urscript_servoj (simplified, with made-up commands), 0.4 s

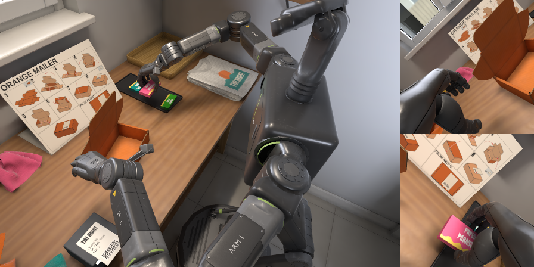R joints 95 60 -109 103 53 -55 64, 528 -321 121, 0 -4 -100, 99 -12 1, 45, tips 15 13 124, 21 73 125, 4 73 125, -12 73 121, -28 70 109. L joints 97 67 -101 121 55 -42 46, 482 214 202, 22 -10 -97, -88 40 -24, 62, tips 15 -8 124, 21 -85 125, 4 -86 125, -12 -86 122, -26 -85 110. Torso joints 346. Base. Camera 166 574 856, 8 -68 -73, -97 -22 10
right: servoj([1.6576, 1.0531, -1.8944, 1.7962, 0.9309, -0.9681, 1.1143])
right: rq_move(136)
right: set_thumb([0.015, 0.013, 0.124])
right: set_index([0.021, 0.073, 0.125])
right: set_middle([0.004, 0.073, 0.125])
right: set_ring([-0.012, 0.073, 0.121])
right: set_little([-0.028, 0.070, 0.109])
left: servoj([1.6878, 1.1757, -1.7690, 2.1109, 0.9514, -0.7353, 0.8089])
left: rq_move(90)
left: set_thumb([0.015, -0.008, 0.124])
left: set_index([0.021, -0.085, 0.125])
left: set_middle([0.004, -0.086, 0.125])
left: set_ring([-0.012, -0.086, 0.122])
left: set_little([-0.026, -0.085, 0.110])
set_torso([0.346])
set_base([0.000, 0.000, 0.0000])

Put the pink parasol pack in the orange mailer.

right: servoj([1.6403, 0.8736, -1.8691, 1.8979, 0.8865, -1.0442, 1.2151])
right: rq_move(176)
right: set_thumb([0.015, 0.028, 0.122])
right: set_index([0.021, 0.065, 0.123])
right: set_middle([0.004, 0.070, 0.124])
right: set_ring([-0.012, 0.071, 0.121])
left: servoj([1.6867, 1.1759, -1.7694, 2.1106, 0.9505, -0.7345, 0.8092])
left: set_index([0.021, -0.086, 0.125])
left: set_little([-0.026, -0.086, 0.110])
